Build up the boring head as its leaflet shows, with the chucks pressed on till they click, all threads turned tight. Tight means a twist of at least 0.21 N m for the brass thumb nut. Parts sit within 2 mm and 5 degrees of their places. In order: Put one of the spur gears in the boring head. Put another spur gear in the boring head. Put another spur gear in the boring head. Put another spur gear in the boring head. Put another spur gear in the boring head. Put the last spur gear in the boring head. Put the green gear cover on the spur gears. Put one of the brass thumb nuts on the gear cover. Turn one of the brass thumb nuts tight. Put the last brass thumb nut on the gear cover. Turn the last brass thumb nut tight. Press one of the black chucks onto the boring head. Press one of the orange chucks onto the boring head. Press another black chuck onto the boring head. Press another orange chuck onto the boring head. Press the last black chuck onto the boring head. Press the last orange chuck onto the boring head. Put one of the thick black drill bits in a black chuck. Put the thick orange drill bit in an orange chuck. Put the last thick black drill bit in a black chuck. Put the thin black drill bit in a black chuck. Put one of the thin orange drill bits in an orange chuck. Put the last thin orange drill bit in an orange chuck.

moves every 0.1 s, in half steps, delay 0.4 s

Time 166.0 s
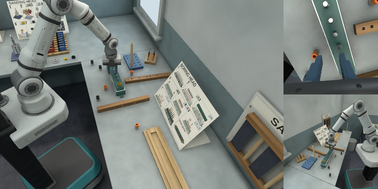C547 R460722509500600500599500513034e416592469

R428508588500486500500
R426510585500486500500
R427516583502486500500
R429522584502486500500
R431530582500486502500
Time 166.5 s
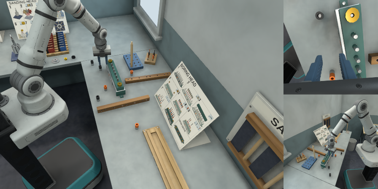C547 R442723531500600500597500524034e407595481

R437540573500488502500
R448548562502490500500
R466546539502492500500
R483540521
R495524505
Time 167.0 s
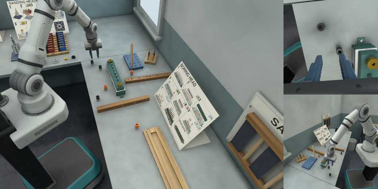C547 R424728553500600499593500536034e400603495

hold
hold
hold
hold
R500522502
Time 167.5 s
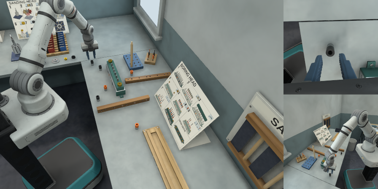C547 R418738560500600499592500540034e398610501

R498544501
R498554501
R498546501
R499534498
R499524498
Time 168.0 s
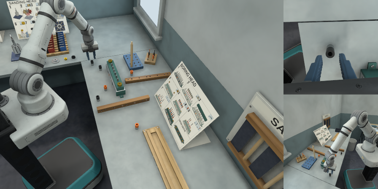C547 R418742560500600500592500540034e399612503

R500512500
hold
hold
R500498498500500500466
hold
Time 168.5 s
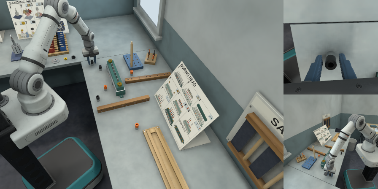C547 R417750560500600500592500540034e400617506

R500500500
hold
hold
R500500500
hold
hold
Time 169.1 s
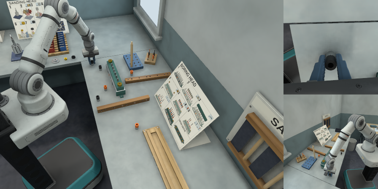C547 R417750560500600500592500540020e400617506

R502480499
R507458496
R528436486
R549428475500502500500
R568426467500504500500
R573430462500504500500
R575436460500504500500
R578438459500504500500
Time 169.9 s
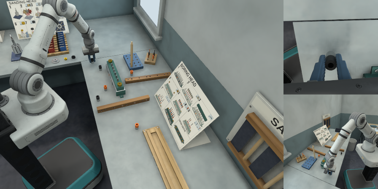C547 R423739558500600500592500540020e401610500

R582442458
R582446458498504500500
R580458459
R572472464500504498500
R556492470
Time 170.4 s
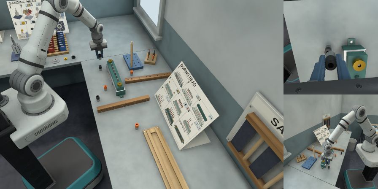C547 R440724548499600500593500537020e408600487

R536506480
R516510492
R507504498
hold
hold
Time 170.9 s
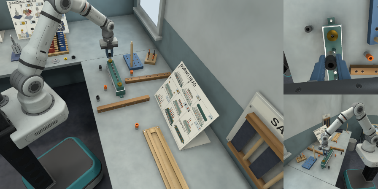C547 R457717539500600501594500534020e415599481

R496520499
R494538499
R496542499
R498530500
R499520498
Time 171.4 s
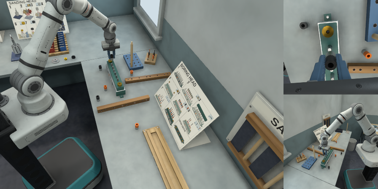C547 R459718538500600500594500534020e415600481

R499518498
R500524500
R500528500
R500528500
R500526500500500500500
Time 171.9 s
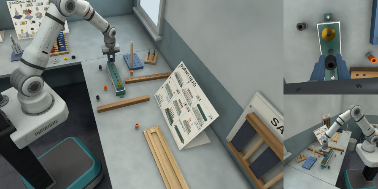C547 R458727538500600500594500534020e417603484

R500526500
hold
hold
hold
R500508500
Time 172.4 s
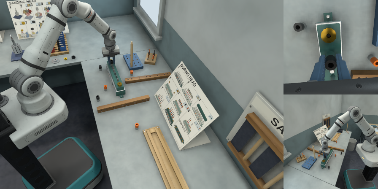C547 R458730538500600500594500534021e419605486

R500498500
R500494500
hold
hold
R500494500500500500512
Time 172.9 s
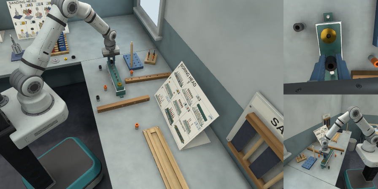C547 R458731538500600500594500534020e419605486

hold
hold
hold
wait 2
R500486500
R500458500
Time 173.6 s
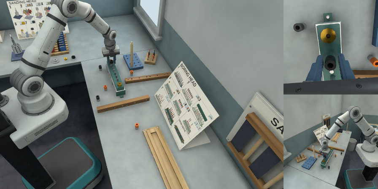C547 R458730538500600501594500534032e418605485

R515444497502492500500
R539454491505480503500
R561476486511468507503
R570494484513462507500
R564508482512462509500
R559516483510462509500
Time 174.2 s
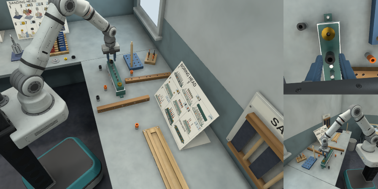C547 R460722537500600501593499538032e418601481

R557524487510462509500
R553530492510460509500
R549534499510460511500
R546538507509462513500
R543538510509464513500
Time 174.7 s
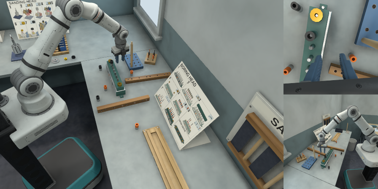C547 R478723533490599510574500568035e430607478

R536536513507464512500
R532532514506470510500
R524528512504478507500
R515522508503486503500
hold
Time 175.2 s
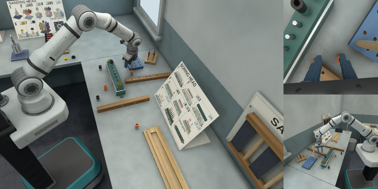C547 R488731534477597513550500587035e442623480

R502502500
R500498500
hold
R500512500
R500532500
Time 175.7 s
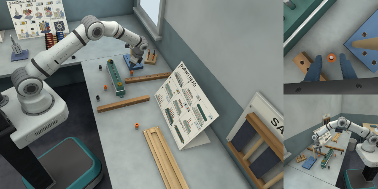C547 R492737536471595512536500593035e446631481

R500548500
R500550500
R500542500
R500530500500500500500
R500518500
